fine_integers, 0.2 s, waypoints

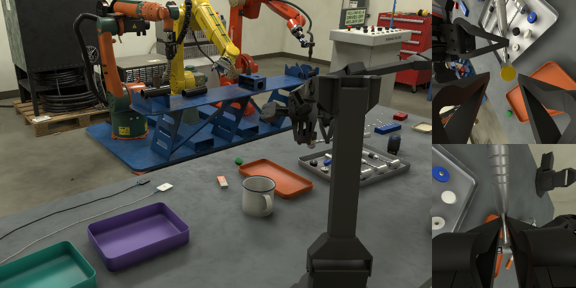R 363 -11 138, -37 63 -68, -21 65 73, 7. L 387 49 170, 22 -66 -72, -39 61 -69, 40. Camera -165 997 582, 64 -66 -39, -72 -70 1
36283,-1146,13814,5062,-26059,-10986,718,38686,4885,16973,-7109,27694,-11542,3975

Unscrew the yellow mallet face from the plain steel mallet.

36284,-1149,13810,5046,-26062,-10978,0,38557,4999,16836,-1328,27416,-10547,3976
